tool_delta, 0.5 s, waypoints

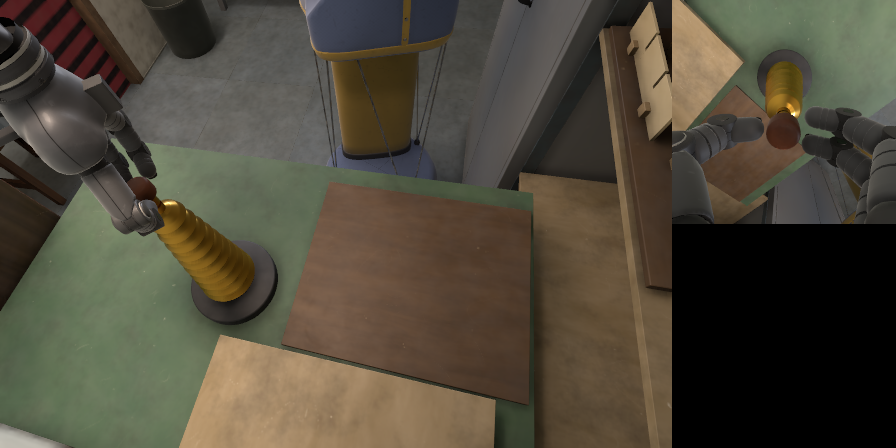R -273 357 243, 1 100 0, -48 1 88, 38, tips 0 -31 158, 15 29 160, -15 29 160. Base. Camera 1624, -9 88 47, 99 10 0

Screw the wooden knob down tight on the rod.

R499499501500500393486t500505500i500491500m500491500
